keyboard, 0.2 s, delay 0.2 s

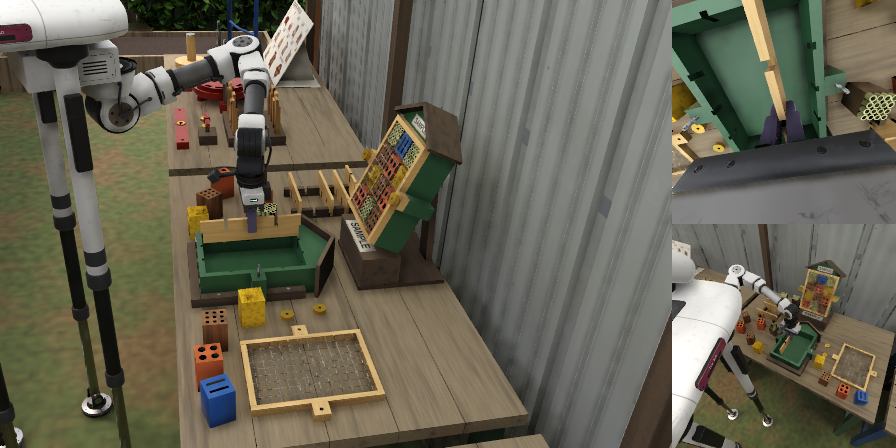R -153 854 1427, 0 100 5, -23 -5 97, 8. Base. Camera 1730, 3 51 86, 100 -6 0

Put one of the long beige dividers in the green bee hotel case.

> a1 f3 s1 x8
